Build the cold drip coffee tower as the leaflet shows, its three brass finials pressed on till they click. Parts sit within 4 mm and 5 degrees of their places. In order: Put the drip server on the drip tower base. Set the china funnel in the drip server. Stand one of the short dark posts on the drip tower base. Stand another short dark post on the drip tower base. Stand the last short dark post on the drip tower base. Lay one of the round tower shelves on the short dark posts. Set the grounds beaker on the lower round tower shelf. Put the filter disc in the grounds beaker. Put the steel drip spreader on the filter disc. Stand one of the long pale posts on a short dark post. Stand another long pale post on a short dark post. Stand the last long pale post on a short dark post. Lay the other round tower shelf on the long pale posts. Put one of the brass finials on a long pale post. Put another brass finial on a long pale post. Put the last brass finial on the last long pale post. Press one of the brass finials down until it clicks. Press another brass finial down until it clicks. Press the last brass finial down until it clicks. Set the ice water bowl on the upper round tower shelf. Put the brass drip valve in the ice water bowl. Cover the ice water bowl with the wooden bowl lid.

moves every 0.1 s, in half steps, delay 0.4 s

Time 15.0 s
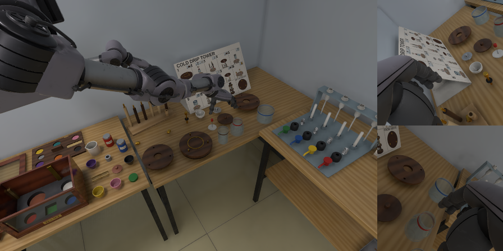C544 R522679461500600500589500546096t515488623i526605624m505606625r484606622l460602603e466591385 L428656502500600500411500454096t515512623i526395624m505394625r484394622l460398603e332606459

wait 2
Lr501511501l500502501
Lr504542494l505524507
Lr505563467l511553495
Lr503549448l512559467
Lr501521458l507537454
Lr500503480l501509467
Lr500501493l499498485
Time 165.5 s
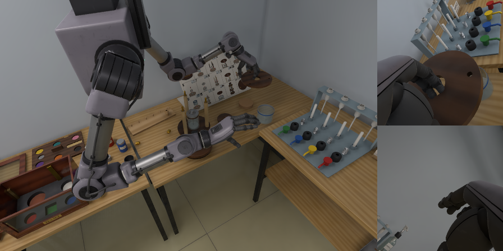C544 R536649387587549504547416526096t515488623i526605624m505606625r484606622l460602603e409644343 L565669515500600501407500536056t514489624i524418625m505417625r488458556l472461551e469645503

L509434475498498501500
L505464487
L502488495
hold
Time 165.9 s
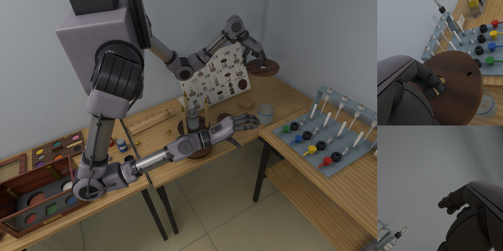C544 R536649387587549503547416526096t515488623i526605624m505606625r484606622l460602603e409644343 L568647506500600500406500534056t514489624i524418625m505417625r488458556l472461551e479642497

hold
B499500500
B495498500
B488495500
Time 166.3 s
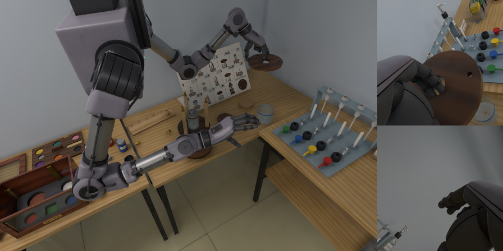C544 R536649387587549504547416526096t515488623i526605624m505606625r484606622l460602603e409644343 L569641504500600500406500533056t514489624i524418625m505417625r488458556l472461551e484639494

B479492500
B470489500
B462486500
L497502499 B456484500
B450481501
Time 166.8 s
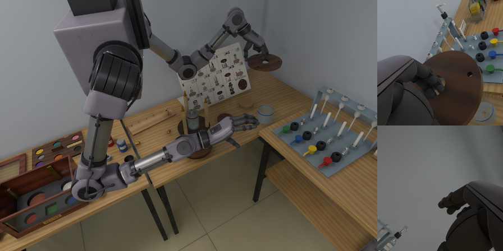C544 R534649386587549504547416526096t515488623i526605624m505606625r484606622l460602603e407644342 L567641503500600500406500533056t514489624i524418625m505417625r488458556l472461551e482639493

B444479501
B440478500
L500500500501500497500 B436477500
B435476500
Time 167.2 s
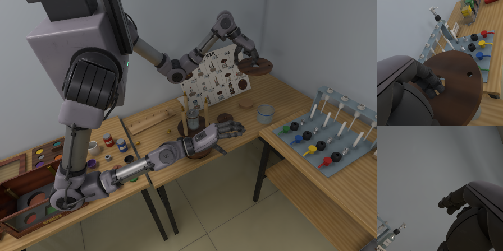C544 R520649379587549504547416526096t515488623i526605624m505606625r484606622l460602603e392644334 L552641495500600500406500533056t514489624i524418625m505417625r488458556l472461551e468639485

B434475500
B434475500
B436476501
B438477501
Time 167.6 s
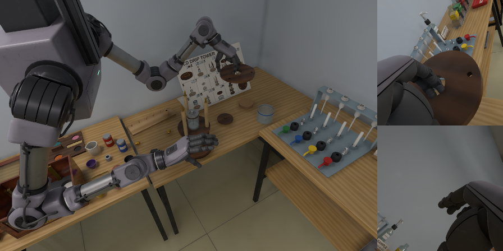C544 R495649366587550504547416526096t515488623i526605624m505606625r484606622l460602603e368644321 L528641483500600500406500533056t514489624i524418625m505417625r488458556l472461551e444639473

B444479500
B448481500
B453483500
B460486500
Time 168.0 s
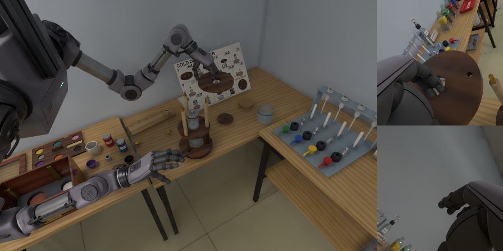C544 R469649352587549504547416527096t515488623i526605624m505606625r484606622l460602603e342644307 L501641468501600500406500533056t514489624i524418625m505417625r488458556l472461551e417639458

B468488500
B477491500
B485494500
hold
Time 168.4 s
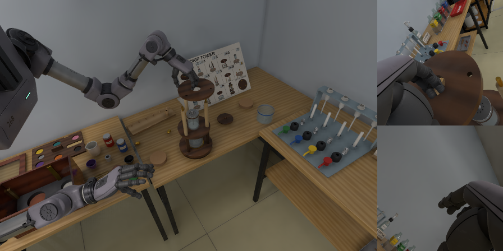C544 R447649340587550504547416527096t515488623i526605624m505606625r484606622l460602603e320644296 L480641457500600500406500533056t514489624i524418625m505417625r488458556l472461551e395639447

hold
hold
hold
hold
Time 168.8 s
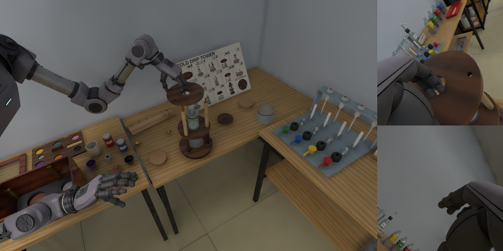C544 R437649335587549504547416527096t515488623i526605624m505606625r484606622l460602603e310644290 L469641451501600500406500533056t514489624i524418625m505417625r488458556l472461551e385639441

hold
hold
L523506497500492500500
L540510497500484500500
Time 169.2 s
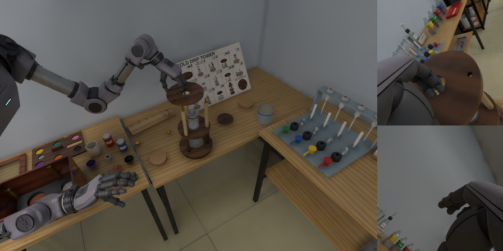C544 R437649335587549504547416527096t515488623i526605624m505606625r484606622l460602603e310644290 L470641452501600500406500533056t514489624i524418625m505417625r488458556l472461551e385639441

L533506495500488500500t506459489r500499499l500499500
hold
hold
hold
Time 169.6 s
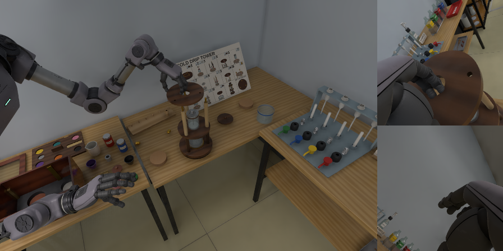C544 R437649335587549504547416527096t515488623i526605624m505606625r484606622l460602603e310644290 L471642452500600500405500531056t514489624i524418625m505417625r488458556l472461551e386638440

L501514502503498497500
L500528504504498494500
L498532501
L500522500t503459489
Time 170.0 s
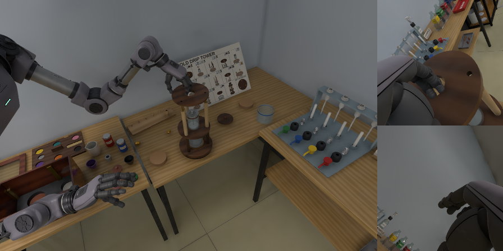C544 R437649335587549504547416527096t515488623i526605624m505606625r484606622l460602603e310644290 L475643451500600500403500526056t516489625i524418625m505418625r488457555l472460551e388637438

hold
L500502500
hold
hold
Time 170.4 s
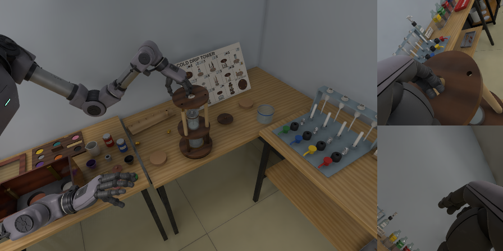C544 R437649335587550504547416527096t515488623i526605624m505606625r484606622l460602603e310644290 L475647451502600502403502525056t516489625i524418625m505418625r488457555l472460551e386639437

L500508500
L500518500
L500522500
L500522500t502468494i499516498m500516497
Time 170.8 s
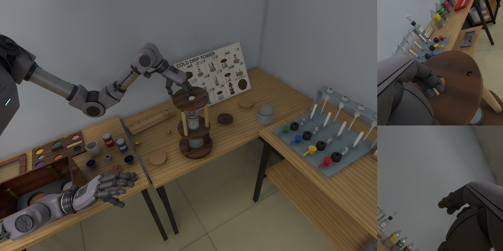C544 R437649335587549504547416527096t515488623i526605624m505606625r484606622l460602603e310644290 L475649451502600502403502525056t515489625i524418625m505418625r488457555l472460551e385640436

L500514500500500500500t501489499i500505499m500505499
L500504500t500501500i500499500m500500499
Lm500499500
hold
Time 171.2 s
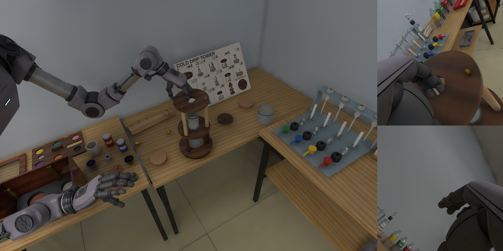C544 R437649335587549504547416527096t515488623i526605624m505606625r484606622l460602603e310644290 L475652451502600502403502525056t515489625i524418625m505418625r488457555l472460551e384641436

Lt501500500i500499500m500499500
Lt501502500i500497500m500498500
Lt500506500i501493500m500493500r500501503l500501502
Lt500507500i501491500m500490500r500503506l500501504
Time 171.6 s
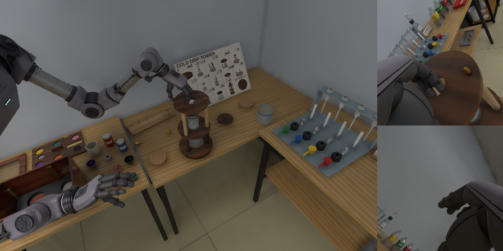C544 R437649335587549504547416527096t515488623i526605624m505606625r484606622l460602603e310644290 L475653451502600502403502525060t515492624i524417625m505416625r488457555l472460551e383641436

Lt500503500i500495500m500494500r500503507l500501504
L500498500i500501500m500500499r500501506l500501505
L500482500t500498500m500503500r500500504l500501504
L500466500m500503500r500500503l500501504
L501472502i500501500l500501502
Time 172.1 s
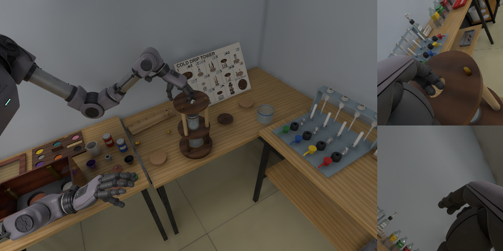C544 R437649335587549504547416527096t515488623i526605624m505606625r484606622l460602603e310644290 L475653451502600502403502525075t515498625i525408625m505407625r488459560l472461554e383641436

Lm500501500
hold
hold
L502500499
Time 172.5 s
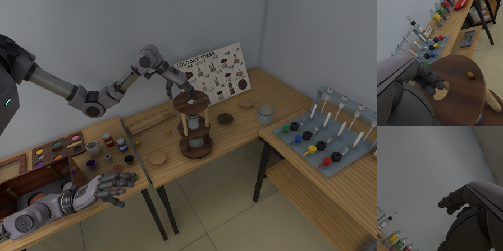C544 R437649335587549504547416527096t515488623i526605624m505606625r484606622l460602603e310644290 L475649451502600502403502525071t515496625i524410625m505410625r489460565l473462559e384640436

Lt499502500i500498500m500506499
Lt500507500i501493501m500526490
Lt500512499i501488500m500539472
Lt500513499i501488499m500536458
Lt500510499m500519466
Lt500505499
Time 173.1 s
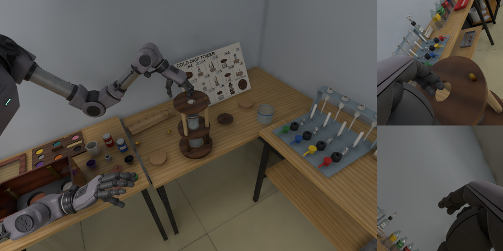C544 R437649335587549504547416527096t515488623i526605624m505606625r484606622l460602603e310644290 L475649452502600502403502525070t515496625i524410625m505412625r489460566l473462559e385640437

Lm500502493
Lm500500494
L494498502t500493502i500502501
L473494520504494498500t500489502i499505501
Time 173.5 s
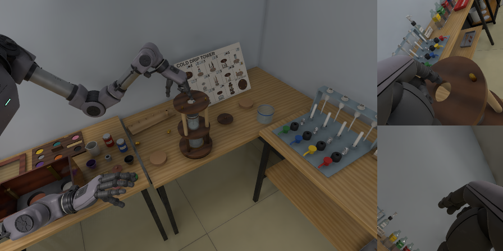C544 R437649335587549504547416527096t515488623i526605624m505606625r484606622l460602603e310644290 L475649452502600502403502525070t515511623i526396625m505455584r489460566l473462559e385640437

L451492538508488499500t500487501i499508501
L431492552510484498500t500489500i499509500
L423492560509484496500t500491500i499509500
L421508561511482495500t500491500i499509500
